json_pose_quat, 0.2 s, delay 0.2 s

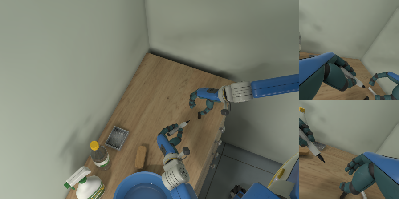R 535 -110 902, 10 34 -93, 99 5 12, 33, tips 15 23 124, 24 71 126, 6 71 125. L 520 30 951, 18 -90 -40, -97 -23 10, 5, tips 15 -35 124, 25 -54 126, 6 -56 125. Base. Camera 119 457 2247, 38 -30 -87, -71 -70 -7
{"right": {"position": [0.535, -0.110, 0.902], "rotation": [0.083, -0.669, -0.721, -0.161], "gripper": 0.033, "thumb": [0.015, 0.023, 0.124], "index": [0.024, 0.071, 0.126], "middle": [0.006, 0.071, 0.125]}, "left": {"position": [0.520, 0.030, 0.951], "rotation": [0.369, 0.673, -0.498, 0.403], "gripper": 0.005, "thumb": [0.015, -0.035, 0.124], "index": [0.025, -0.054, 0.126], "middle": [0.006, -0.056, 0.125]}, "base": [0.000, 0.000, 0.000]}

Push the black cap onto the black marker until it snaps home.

{"right": {"position": [0.539, -0.130, 0.874], "rotation": [-0.038, -0.652, -0.749, -0.111], "middle": [0.007, 0.071, 0.125]}, "left": {"position": [0.513, 0.051, 0.962], "rotation": [0.484, 0.671, -0.400, 0.396], "gripper": 0.000, "thumb": [0.017, -0.056, 0.116], "index": [0.021, -0.042, 0.121], "middle": [0.006, -0.047, 0.120]}}
